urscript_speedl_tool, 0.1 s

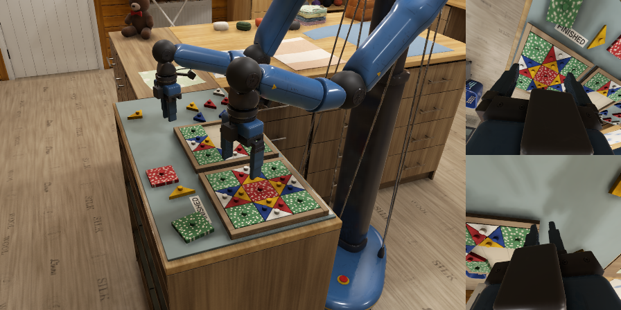R -205 662 1282, 1 100 0, -62 1 78, 23. L 28 558 842, 0 100 0, -63 0 78, 94. Base. Camera 1610, 1 54 84, 100 -2 0

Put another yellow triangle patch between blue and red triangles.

speedl(in_tool([0.078, 0.263, 0.002, -0.02, -0.01, 0.35]), a=5) # right
rq_move(191) # right
speedl(in_tool([0.000, 0.000, 0.000, 0.00, 0.00, 0.00]), a=5) # left
rq_move(0) # left
set_base([0.000, 0.000, 0.00])
